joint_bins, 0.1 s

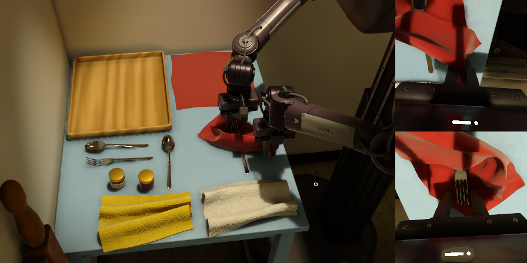R joints -2 17 -38 83 -33 -67 -22, 319 -87 24, 0 0 -100, 100 5 0, 36. L joints 3 23 -58 91 -40 -68 7, 244 41 42, 0 0 -100, -100 0 0, 12. Torso joints 943. Base. Camera 548 810 1039, -8 -65 -75, -99 12 0

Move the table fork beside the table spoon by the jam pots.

128 128 128 128 128 128 128 79 128 128 128 128 128 128 128 20 128 128 128 128
